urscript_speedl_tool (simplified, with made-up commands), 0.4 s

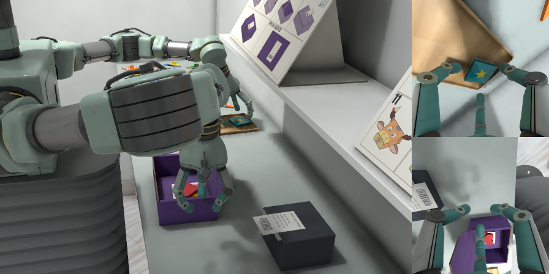R -3 507 736, 0 100 0, -89 0 46, 44, tips 0 -30 147, 26 15 147, -26 15 147. L 107 585 1353, 36 93 8, 7 -11 99, 79, tips 0 47 147, 41 -24 146, -41 -24 147. Base. Camera 1386, 0 44 90, 100 -1 0

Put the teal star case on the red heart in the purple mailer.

right: speedl(in_tool([0.000, -0.001, 0.000, 0.00, 0.00, 0.00]), a=5)
right: rq_move(176)
right: set_thumb([0.000, 0.000, 0.000])
right: set_index([0.000, 0.000, 0.000])
right: set_middle([0.000, 0.000, 0.000])
left: speedl(in_tool([0.002, 0.000, 0.040, 0.22, 0.68, 0.00]), a=5)
left: rq_move(112)
left: set_thumb([0.000, 0.000, 0.000])
left: set_index([0.000, 0.000, 0.000])
left: set_middle([0.000, 0.000, 0.000])
set_base([0.000, 0.000, 0.000])
